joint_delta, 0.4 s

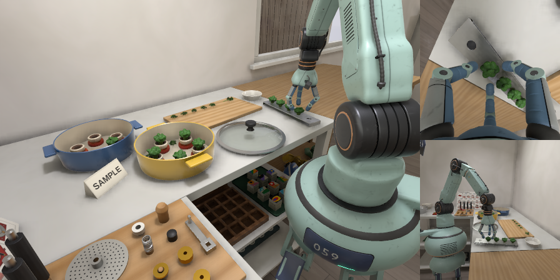R joints 150 31 111 8 44 -59, -438 -243 55, -5 -3 -100, -13 -99 4, 51, tips 0 -33 146, 29 17 147, -29 17 147. Torso joints 154. Base. Camera 481 -28 395, -71 -52 -48, -57 82 -4

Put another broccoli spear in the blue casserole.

R498515509504476496471t500511498i488493497m512492497 B500500500
